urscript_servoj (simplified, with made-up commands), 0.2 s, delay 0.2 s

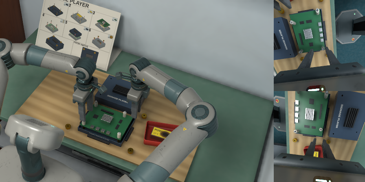R joints 111 26 -105 95 -72 83 -25, 618 -105 900, 0 0 -100, 100 2 0, 29. L joints 103 28 -89 113 -77 92 -4, 517 81 902, 0 0 -100, -100 -1 0, 54. Torso joints 542. Base. Camera -455 -482 2214, 65 23 -72, 40 -91 7
right: servoj([1.9309, 0.4531, -1.8282, 1.6582, -1.2592, 1.4485, -0.4410])
right: rq_move(198)
left: servoj([1.7910, 0.4908, -1.5533, 1.9756, -1.3470, 1.6052, -0.0710])
left: rq_move(148)
set_torso([0.542])
set_base([0.000, 0.000, 0.0000])

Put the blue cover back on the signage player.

right: servoj([1.9507, 0.6514, -1.8667, 1.7101, -1.2829, 1.4716, -0.5858])
left: servoj([1.7976, 0.3627, -1.5592, 1.6029, -1.3584, 1.6555, -0.3106])
set_base([0.000, 0.000, -0.0001])
